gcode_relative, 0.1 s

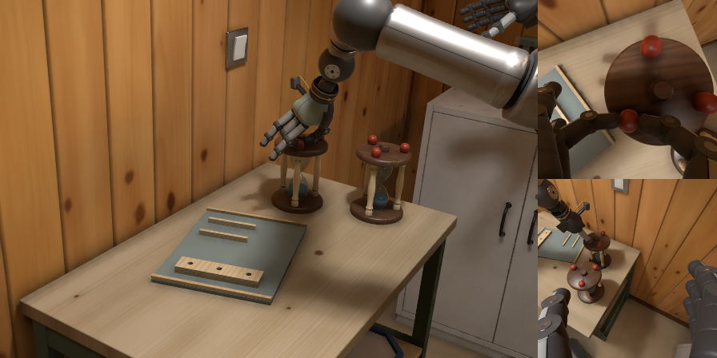R 487 -198 1271, 67 50 -54, 66 -73 15, 126, tips 0 -75 145, 23 74 147, 0 74 147, -23 74 147. L 677 179 1009, 42 -3 -91, -19 -98 -6, 16, tips 0 19 128, 23 -78 145, 0 -15 130, -23 -79 145. Base. Camera -293 1260 1558, 64 -65 -40, -70 -71 5

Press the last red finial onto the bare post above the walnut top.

T1 G91 G1 X0.7 Y0.3 Z-0.3
T2 G91 G1 X0.4 Y0.1 Z4.8 A0.0 B0.0 C0.0 S1.2
